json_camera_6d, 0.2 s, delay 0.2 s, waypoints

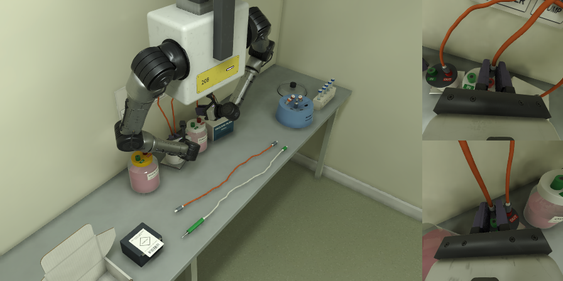R -177 -11 1794, -50 -32 80, 85 -33 41, 15. L -57 -150 1866, -85 -9 52, 47 -55 69, 15. Base. Camera 2086, 1 -78 -63
{"right": {"position": [-0.177, -0.011, 1.794], "rotation": [-0.132, -0.889, -0.438, 0.854, -0.327, 0.406], "gripper": 0.015}, "left": {"position": [-0.057, -0.150, 1.866], "rotation": [-0.223, -0.829, -0.512, 0.475, -0.551, 0.686], "gripper": 0.015}, "base": [0.000, 0.000, 0.000]}

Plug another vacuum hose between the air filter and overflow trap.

{"right": {"position": [-0.184, 0.005, 1.805], "rotation": [-0.133, -0.888, -0.439, 0.854, -0.328, 0.404], "gripper": 0.000}, "left": {"position": [-0.053, -0.139, 1.876], "rotation": [-0.221, -0.828, -0.516, 0.473, -0.554, 0.686], "gripper": 0.000}, "base": [0.000, 0.000, 0.001]}
